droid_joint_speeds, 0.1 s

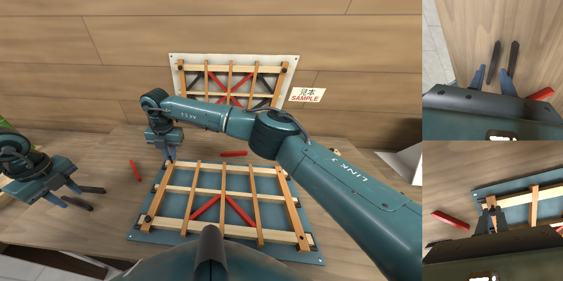R joints 87 -15 -85 54 -96 93 76, 468 147 70, 0 0 -100, -11 -99 0, 14. L joints 93 93 -97 121 -92 86 -79, 325 416 48, -1 -1 -100, 96 -29 0, 32. Torso joints 324. Base. Head 0 40. Camera 114 0 442, 77 0 -64, 0 -100 0

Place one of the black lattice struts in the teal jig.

[-0.09, 0.00, -0.06, -0.04, -0.04, -0.08, -0.03, 1.00, -0.15, -0.08, -0.11, -0.07, -0.12, -0.23, 0.02, 0.71, 0.000, 0.000, 0.000, 0.00, 0.00, 0.00]
